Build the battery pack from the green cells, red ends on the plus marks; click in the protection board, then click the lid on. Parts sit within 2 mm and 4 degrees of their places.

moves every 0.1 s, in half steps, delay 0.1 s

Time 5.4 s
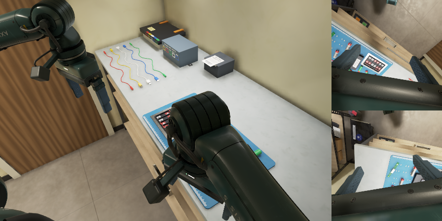C543 R507605295500600499420501560110e533564226 L445586354501600500420500559110e371546351

hold
B502500495
B508500483
B516499467
B524498451
B531497439
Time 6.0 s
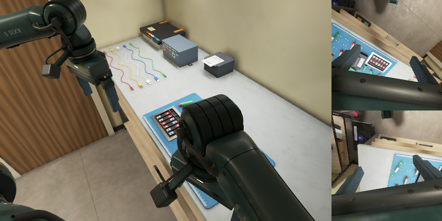C543 R512604292501600499424501565110e533564222 L453586355501600500424501564110e377546356

B535497431
B536496427
B535496428
B532497434
B527498444
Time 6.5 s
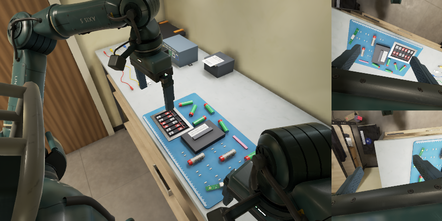C543 R532605278500600499442501582110e535564206 L491586353501600500442500581110e416546373

B521498457
B514499472
hold
hold
hold
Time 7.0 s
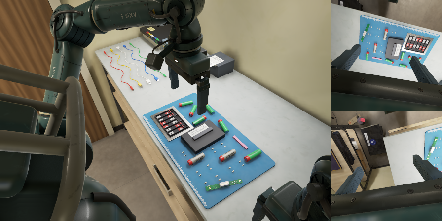C543 R540605271500600499452501588110e534564197 L507586350500600500451500587110e439546378

hold
hold
hold
hold
L508508501500492500500
L521518501499484502500
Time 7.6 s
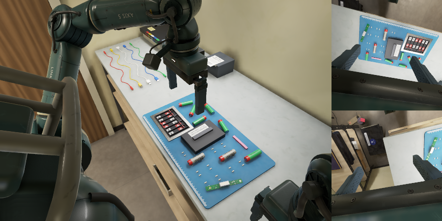C543 R539605271500600499452501588110e534564197 L506586350501600500451500587110e438546378

L540540502499470502500
L556560503500456500463
L571576504500444500500e554510481
L577584505500438500500e562514476
L580588503500438500500e568520476
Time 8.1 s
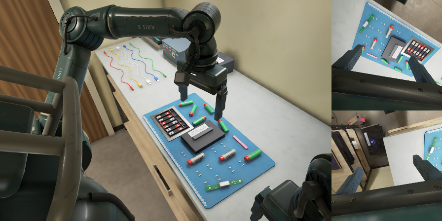C543 R539605271500600499452501588110e534564197 L517598351500600500427500568099e447548376

L579590505500438500500e571528475
L579590505501438498500e573536475
L580590503501436498500e574554482
L580588503501436498500e575562480
L579588505500438500500e574572478
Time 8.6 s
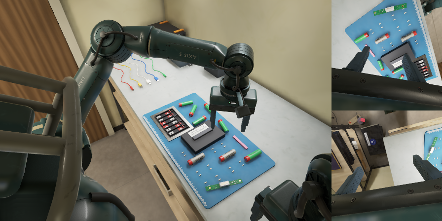C543 R539605271500600499452501588110e534564197 L538621352500600500402500518073e466556370

L580588503500438500500e572580473
L580590503500438500500e569590468
L569584504501446498500e558588468
L554574503501456498500
L535554502501472498500
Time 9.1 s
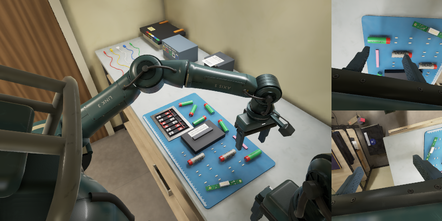C543 R539605271500600499452501588110e534564197 L557643354499600500406499465073e484577362

L519534501500486500500
L508516501
hold
L500500500501500498500
hold
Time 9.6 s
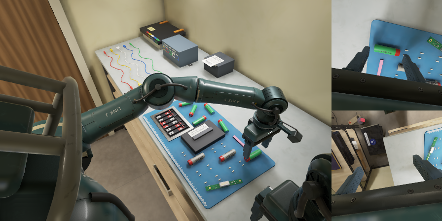C543 R539605271500600499452501588110e534564197 L562652354499600500412499453073e489586358

hold
L497512503
L496522505
L496526505
L497522501
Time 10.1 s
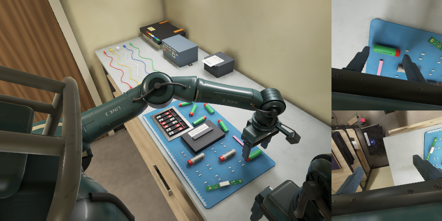C543 R539605271500600499452501588110e534564197 L562654354500600500412500453073e488586359

L498514499
L500508500500500500481
hold
hold
hold
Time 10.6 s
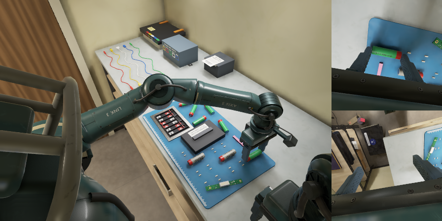C543 R539605271500600499452501588110e534564197 L562657355500600500412500453065e488588360

L500498500
L500488500
L500476500
L500456500
L499442502500498500500
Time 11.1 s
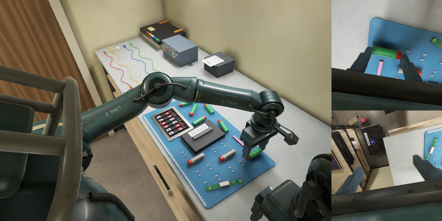C543 R539605271500600499452501588110e534564197 L562654355500600500412500453064e488587360

L494446506501490498500
L483466513501480498500
L465484526500460500500
L452494538500444500500
L444498543500434500500e448470560
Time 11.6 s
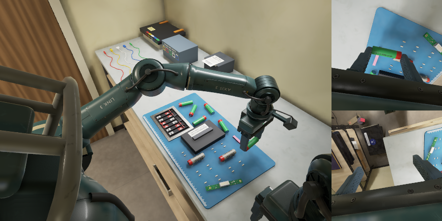C543 R539605271500600499452501588110e534564197 L557645358501600501424501435064e484578364

L439498546500430500500e444480565
L438498548500428500500e441482562
L438498548501428498500e442480554
L439500546501428498500e441488551
L439500546498428499500e440494548
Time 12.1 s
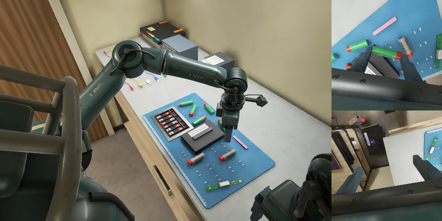C543 R539605271500600499452501588110e534564197 L541644370503600502476502403064e469572379

L441498547498426499500e438502548
L440498548498426499500e437502545
L439500546498428499500e435508544
L439500546499428497500e434508540
L439500546499428497500e433516537
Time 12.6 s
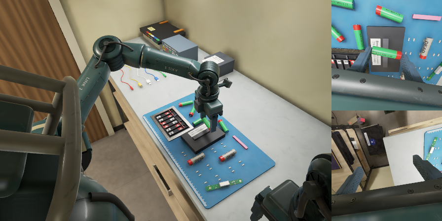C543 R539605271500600499452501588110e534564197 L525644382503600501540500408064e453572391

L440498548498428499500e433514531
L441498547498428499500e434518529
L441498547498428499500e433520527
L438500548498428499500
L438500548499428497500e429524519
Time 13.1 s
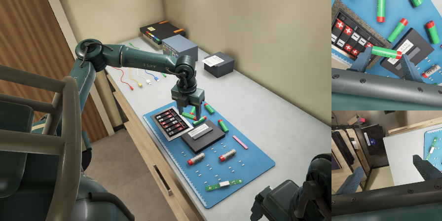C543 R539605271500600499452501588110e534564197 L509644394504600502587497451064e435576400

L439500546499428497500e430530517
L439500546497428497500e432526511
L441502547496428499500
L441506547496430499500
L446516542497436497500e443538505
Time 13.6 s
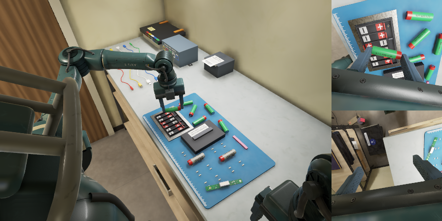C543 R539605271500600499452501588110e534564197 L493645406506600503599494514064e417583404

L453526536499444497500
L468526524498462499500
L484518514498480499500
L494510504501492498500
hold
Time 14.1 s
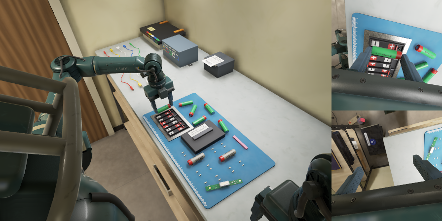C543 R539605271500600499452501588110e534564197 L484650413506600503587493548064e406589404

L500500500
hold
L500502500
L496516499
L492528497
L493526495
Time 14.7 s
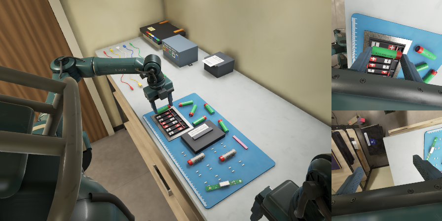C543 R539605271500600499452501588110e534564197 L484651413507600504587492548064e406590404

L495516496
L496510499496500505500
L500510500494500511500
L502514501494500511500
L502518501497502508500
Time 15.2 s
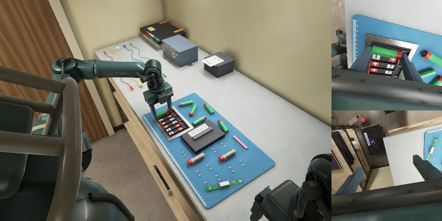C543 R539605271500600499452501588110e534564197 L482656412503600501587496549064e407591404

L500516500
L500514500
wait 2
L500506500
L500502500498500499510
L500500500498500499507
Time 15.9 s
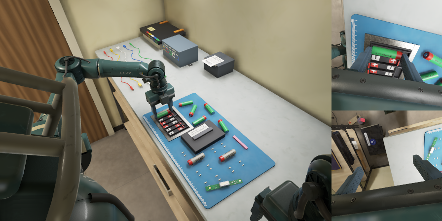C543 R539605271500600499452501588110e534564197 L483657412500600501588499548064e409591405

hold
hold
L500498500
L500490500
L502476501500502500500
L512462502500512500500
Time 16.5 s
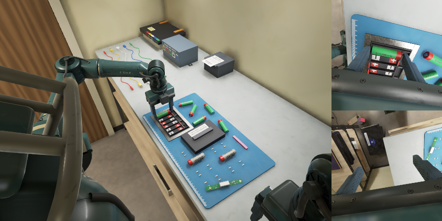C543 R539605271500600499452501588110e534564197 L483657412501600500588500548071e409591405

L528456504500526500503
L550466503502544501500
L567482503502560501500e569474497
L575496504499570502500e580478495
L578500507500574500500e584486492
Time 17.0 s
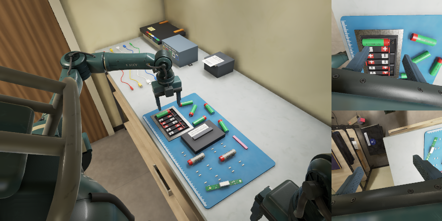C543 R539605271500600499452501588110e534564197 L492648413500600500598500520074e418586404

L579502505501576498500
L581500506501576498500
L581500506500574500500
L579502505500574500500
L579504505501574498500
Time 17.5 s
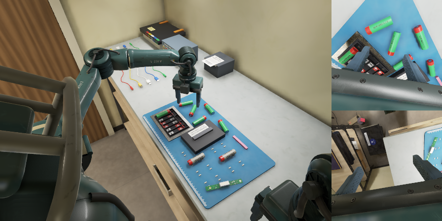C543 R539605271500600499452501588110e534564197 L513648415499600500589501455074e440585401

L578504507501574498500
L573510505501568498500
L564516506501560498500
L543516505501542498500
L523512502500522500500
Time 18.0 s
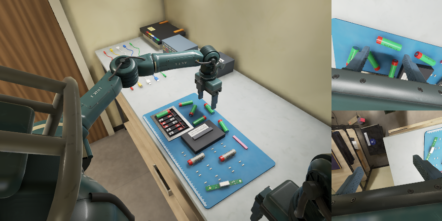C543 R539605271500600499452501588110e534564197 L532650416500600500547500412074e461591392

L508506501500508500500
hold
hold
hold
L493512502
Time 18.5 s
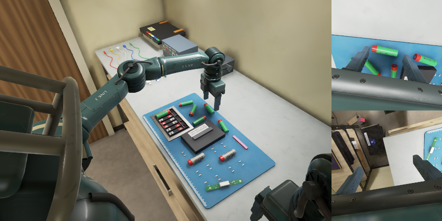C543 R539605271500600499452501588110e534564197 L535652417500600500538500407074e465593390

L486526503
L488530504
L496522501
L501512498
L500506500501498498480
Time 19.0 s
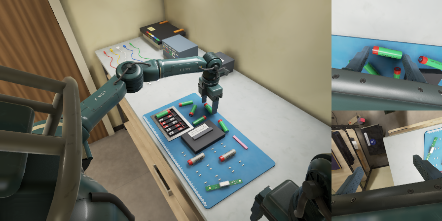C543 R539605271500600499452501588110e534564197 L533657417500600500538500407074e463594392

hold
L499502502500500500500
hold
L500498500
L500490500
